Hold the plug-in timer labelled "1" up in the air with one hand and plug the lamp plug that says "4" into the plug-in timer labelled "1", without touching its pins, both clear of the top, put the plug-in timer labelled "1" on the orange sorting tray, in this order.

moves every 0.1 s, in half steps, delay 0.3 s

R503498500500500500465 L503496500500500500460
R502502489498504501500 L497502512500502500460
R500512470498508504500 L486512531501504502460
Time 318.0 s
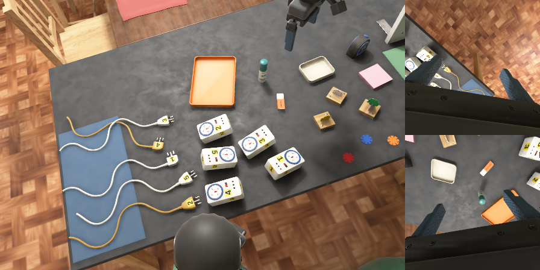C562 R551673411500600500438500422110e676635421 L491665264500600500438500422110e499628139

R498520454496520508500 L476524554504510499473
R495524444491536512500 L466532571507518500500
R492526436485548517500 L459538584510526500500e473510573
R492528430482556519500 L456542594513530500500
R494530426479560519500 L452542599516534501500
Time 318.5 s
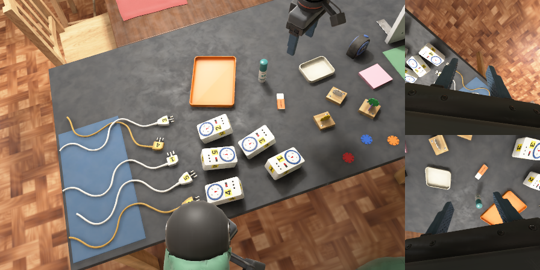C562 R550677403495600497427494432075e677638422 L486670274501600503432502427054e495630147

R493528425476560518500e512534503 L451544600517534502500
R492530423472560516500e511532502 L450546599515534503500e484518552
R490528424468558514500 L452544599516534505500e481528590
R492530423465558514500 L450544603516536505500
R491528426464558512500 L450546603516536505500
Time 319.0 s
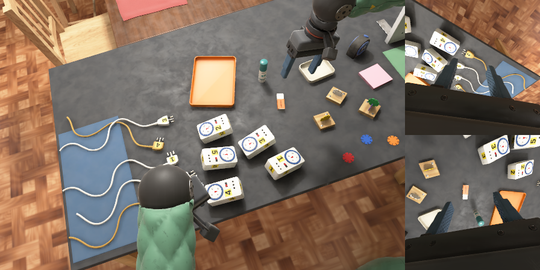C562 R547684385477596487406474476075e682644423 L474682297503599513415510448054e490633162

R492528423463556511500 L448546603516534508500
R492528423462554509500e498530497 L450544599517532509500e494538598
R492530420458554507500e500546497 L449544602517534509500e500540603
R492526423455552507500e494536495 L448542600517534509500e502544604
R492530423452548506500e497564492 L449546602518534511500e506550611
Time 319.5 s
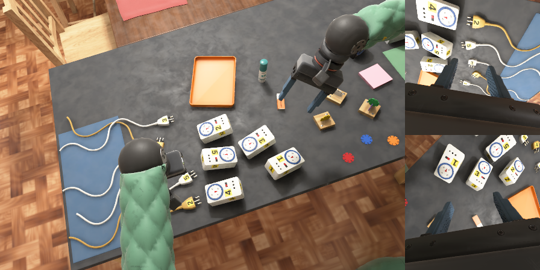C562 R544693366457587476413467535075e686653423 L460694324506597525403511478054e487642184

R491528429454546505500 L450542599518532511500e512548609
R489538433455540504500 L456550591516528511500e516550611
R484538442462532503500 L465554577513520510500e520548598
R483544458476520501500 L478556554509512508500
R484544472490508500500 L492554529
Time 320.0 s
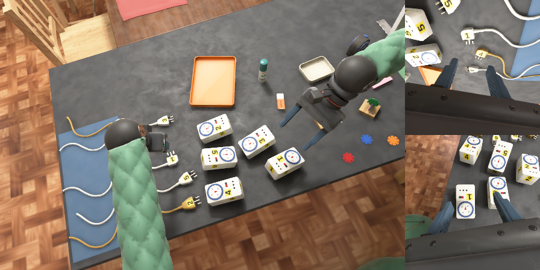C562 R541703345439571465443491582075e687668421 L446709353508592538401504513054e488653213

R489532486497502500500 L498538511
R495514494 L500516500
hold
hold
L502496499
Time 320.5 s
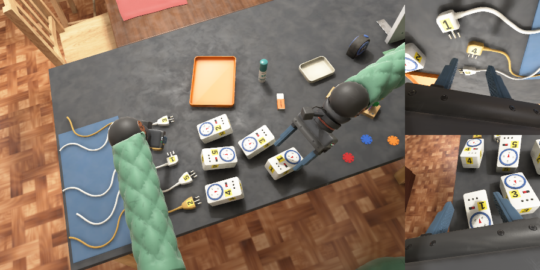C562 R537712338435567463451501587075e683677419 L443721362508591541402500518054e490660222

hold
hold
R502494496 L500494497
R502494496
L502494496
hold
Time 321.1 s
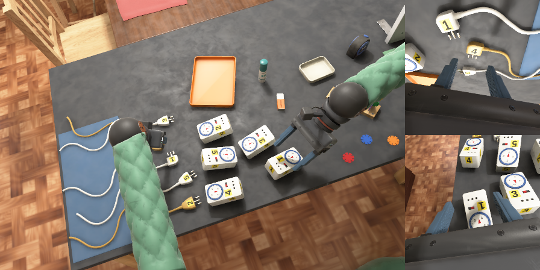C562 R537712339435567463451501587075e683677419 L443721362507591541402500518054e490660222

hold
R494512495 L501508502
R484528492 L502522503
R477540490501500502500 L504532505
R476542488 L502534506500498500500
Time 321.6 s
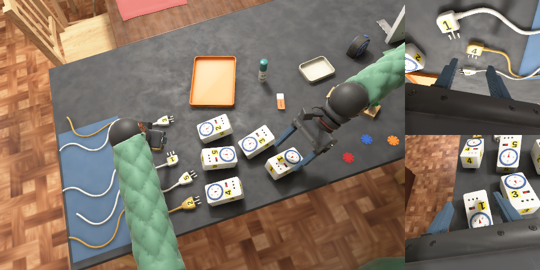C562 R537712338435567463451501587075e683678419 L443720361507591541402500518054e490661222

R480540487e472524489 L502532506e511520534
R483538488498498501500 L504528505500498500500
R487528490 L502518503
R491520492 L504514502
R495510494 L503506500
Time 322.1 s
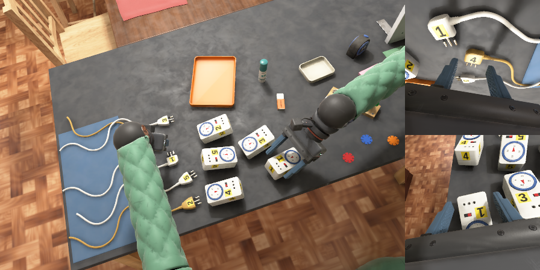C562 R531723336435566463451500587075e677684416 L443730363507591541401500517054e491664225

hold
hold
hold
hold
hold
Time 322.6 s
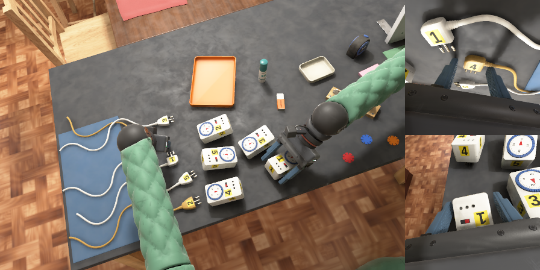C562 R529727335435566462450501587075e676686415 L443733364507591541401500516054e492666226

R502496499
hold
hold
hold
R503498498500500500467 L502496499500500500467
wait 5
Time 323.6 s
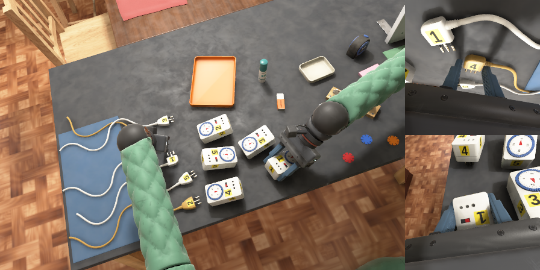C562 R529727335435566462450501587055e676686415 L443733364507591541401500516033e492666226

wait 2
R500482497 L510474497
R500466497 L526454498499498496500
R502452499 L550440497501496484500
R502444499e489474506 L574440499501494474500e500494503
R500434503503502500500e488468507 L592442498500492467500e500500500
R498428511e490468507 L603442500498490461500e501506502
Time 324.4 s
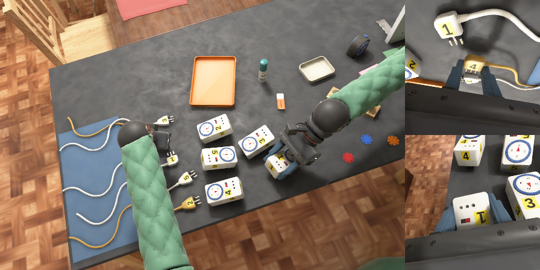C562 R529722335435566462450501587055e676684416 L449725364511590541401505515033e491663223

R495430529501504502500e498470507 L607444499497492460500e502510503
R489434548500506503500e504470509 L612442498496492458500e505512506
R487446562501506504500 L612440498496492458500e502510506
R485458569502506503500 L607442499494492462500
R483466576502506503500 L592432503489486468500
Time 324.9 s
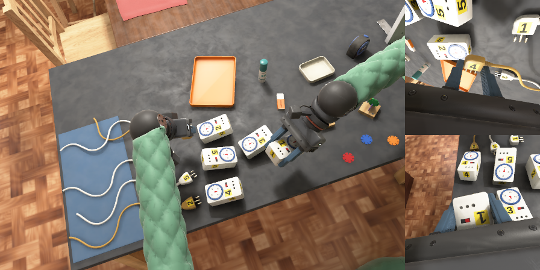C562 R528705341433566465453499588055e676674419 L475711364536584542407536506033e490662218

R482472579502506503500 L575422506482478473500
R484476578502506503500 L554422514471464469500e504468535
R484478578502506503500 L538432524461450462500e506462548
R482478579502506503500 L530438533454442457500e510462553
R481480577501506502500 L527440535453442458500e512464559
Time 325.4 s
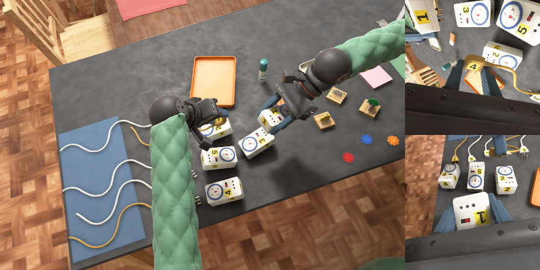C562 R523697359430564469457497590055e680670420 L495695365550577540420559488033e489659217

R475476577501506502500e489502498 L527438535448442459500e516462563
R469474569502506503500e479492499 L525438533450444460500e516462563
R461470555502506503500e479494499 L525438533448444462500e518462564
R457468536e452496494 L525438533445444461500e522464566
R454472515501502502500 L524442535445446461500e525462572
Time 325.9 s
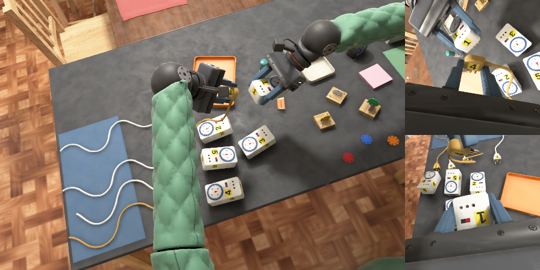C562 R518692380427563473462495592055e682668421 L503679374559572536467562429033e491647227

R456474501 L525446536447448463500
R466480495 L523472533455458471500
R475482494 L519502528464468479500
R486488495 L512526516480482487500
L504532505
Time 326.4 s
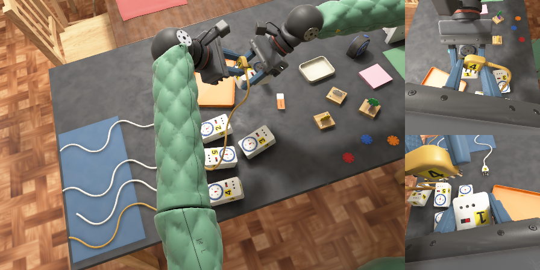C562 R506686388425562475464494593055e673666420 L509665384567567532524521405033e495634240

L500522497500498500500
hold
hold
hold
L500498497
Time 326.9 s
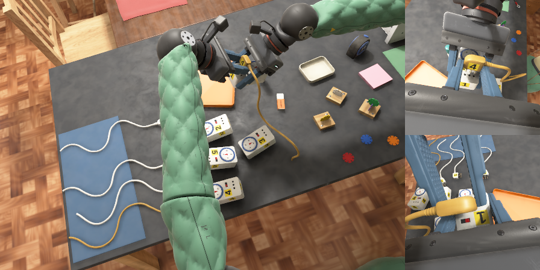C562 R504685387425562476464494593055e670665419 L511671388568566531536507407033e497636245

hold
L499498496499500498500
hold
hold
hold
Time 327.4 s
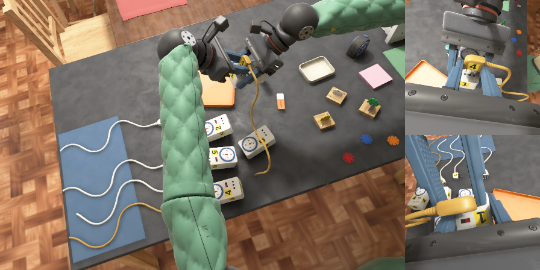C562 R504685387425562475464494593055e670665419 L511671388568566531536507407033e497636245

hold
hold
L500496497
hold
hold
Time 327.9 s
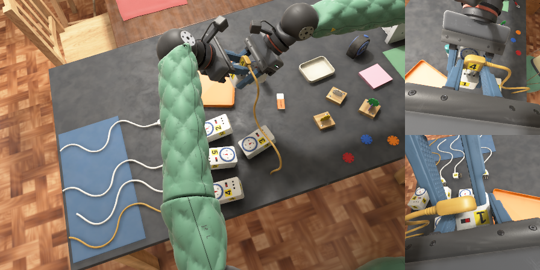C562 R504685387425562475464494593055e670665419 L511671387568566531536506407033e497636245

L499500496
L498502497497500500500
L496504495
L499504496500500500500
L499504496e507508520
L499502496
L499500496
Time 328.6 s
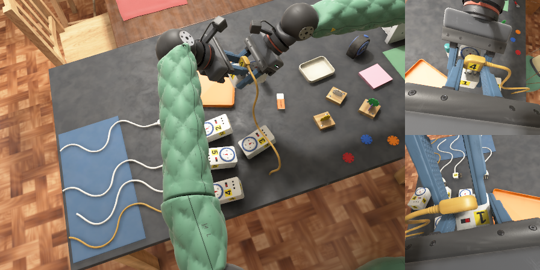C562 R504685387425562476464494593055e670665419 L510672387569567530536505407033e497636246

L499504496
L499504498
R500496497 L498506497
L498506497
L496508495
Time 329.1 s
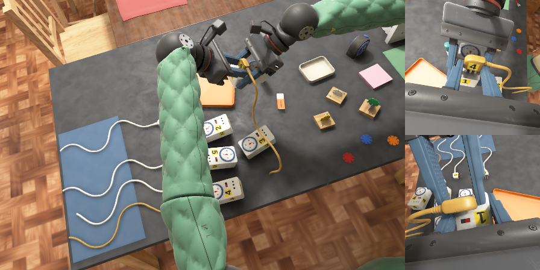C562 R504685387425562476464494593055e670665419 L510674387569566530536505407033e497637245

L496508495
L496508495
hold
hold
L502496496
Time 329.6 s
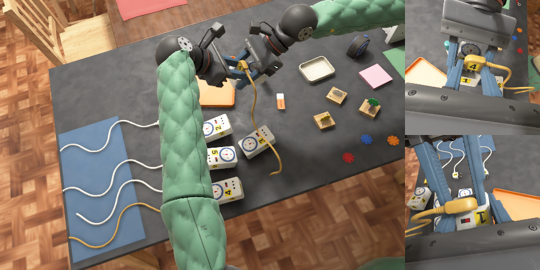C562 R504686387425562476464494593055e669665419 L509676387569566530536505407033e497638245

L503492498
hold
hold
hold
L499496496500500500510
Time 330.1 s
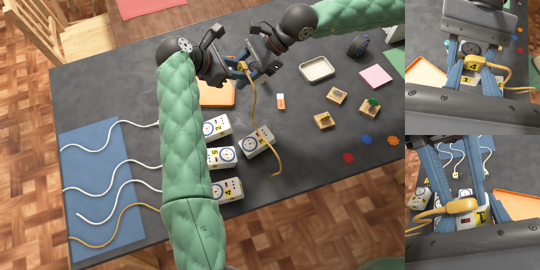C562 R504685387425562476464494593055e670665419 L509676387569566530536505407033e497638245

hold
hold
hold
hold
hold
hold
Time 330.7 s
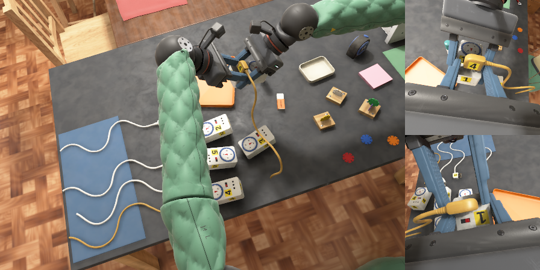C562 R504685387425562476464494593055e670665419 L509676387569566530536505407043e497638245

L495490494
L488484491
L482478489
L483480488
L488486491
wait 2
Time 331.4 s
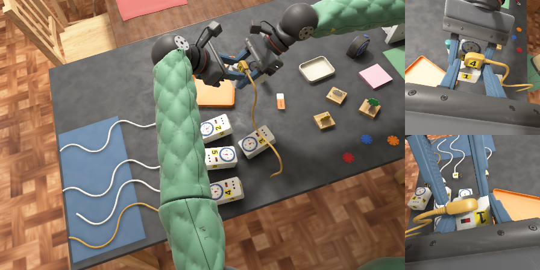C562 R504685387425562476464494593055e670665419 L506673386568566530536505407043e497637244

hold
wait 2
L501496494
hold
hold
L512484499500500500460
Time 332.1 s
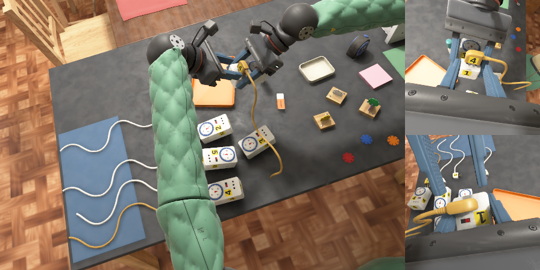C562 R504685387425562476464494593055e670665419 L505672386569566530536505407043e497637244

L521470501500500500460
L529462505500500500462e513490523
L530466507e513492523
L528480507e512498526
L521496504
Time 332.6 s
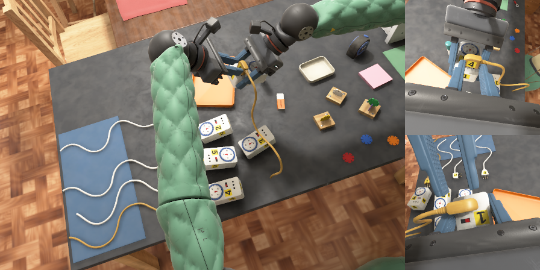C562 R504685387425562476464494593055e670665419 L507670386569566530536505407016e497635244

L511508502
L502510499
R502494496 L498510497
R503490498 L498510494
R503488498 L498510494
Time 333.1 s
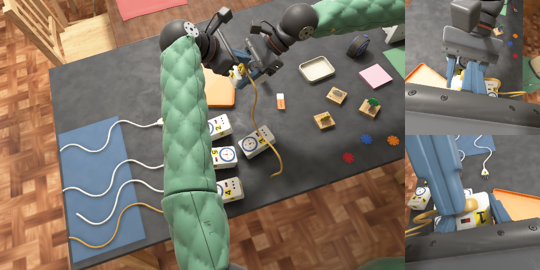C562 R504685387425562476464494593055e670665419 L513667388569566530536505407000e497633245

R503484498 L496514495
R505482496 L496516495
R506478498500500500500 L496520495
R506474498 L495520496
R507472500 L495520496
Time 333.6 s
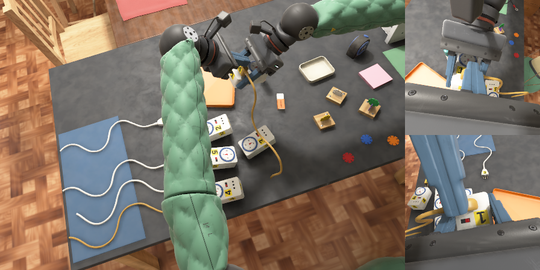C562 R504685387426562476464494593055e669665419 L513669388569566530536505407000e497635245

L496518495
hold
L498516494
hold
R504474499 L498514494
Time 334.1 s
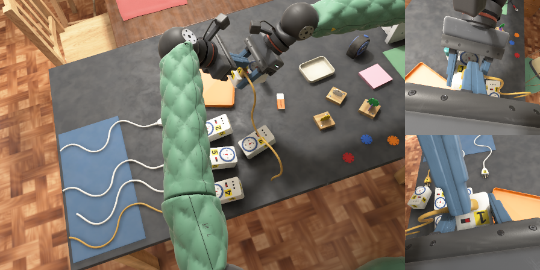C562 R504685387426563476464494593055e669664419 L513670388570565530536505407000e497636245

R502484499 L499502496
R499496498 L502490496
R493506508500498500500 L501478494
R485516517499496498500 L497464492e509488518
R475526527500488497500 L490456490501500502500e508484514
R465538537501478494500 L489450488
R455550550500470493500 L489444483
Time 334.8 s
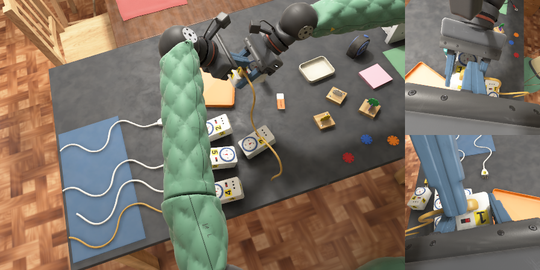C562 R503686389426562475463494593055e668666419 L513668387569566530536505407000e497633245

R446556558500466493500 L492438476
R444564562501462494500 L495434466
R446566561501460494500 L498438461e499480488
R458568550499462496500 L501448464e500484490
R466570538498466497500 L504456469500500500500e502486499
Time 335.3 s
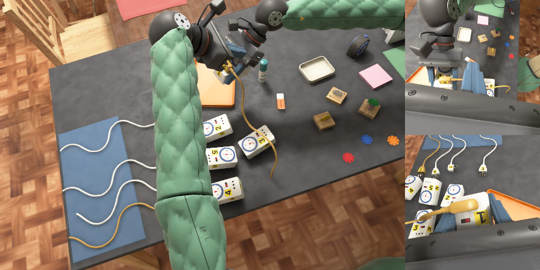C562 R491699402438566457441497581055e649674411 L510654384568566530536505407000e496627241

R481576525499476498500 L502464473
R492574509500486497500 L502466476
R501556502 L502478483
R503540498
R504522499
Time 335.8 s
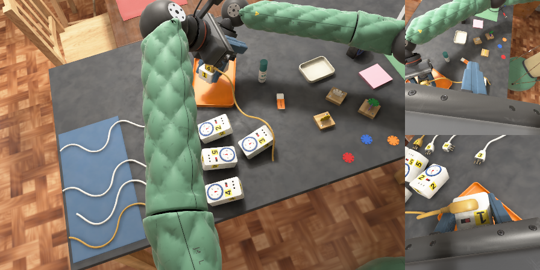C562 R482717413454566440421500561055e627677400 L510643377568566530536505407000e495621235

hold
R502500499
hold
L500498497
hold
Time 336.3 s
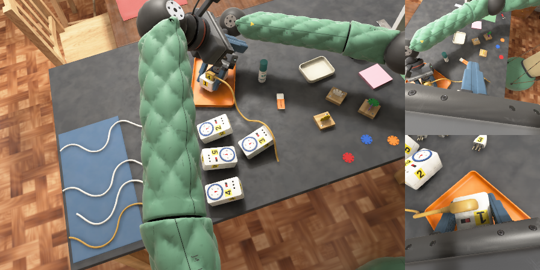C562 R482726413456566440420501560055e624681397 L510641375568566530536505407000e495620233

R500500497501500502518
L502496499
R503500498502500499500
hold
hold
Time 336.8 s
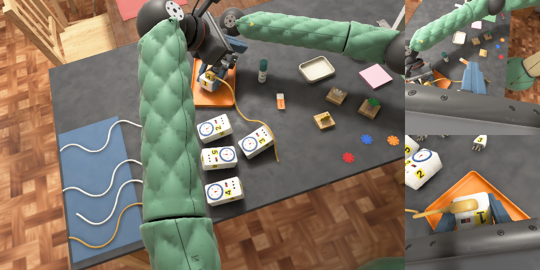C562 R482726413455566439420500559055e624681397 L510641374568566530536505407000e495620233

hold
hold
hold
hold
R508486507
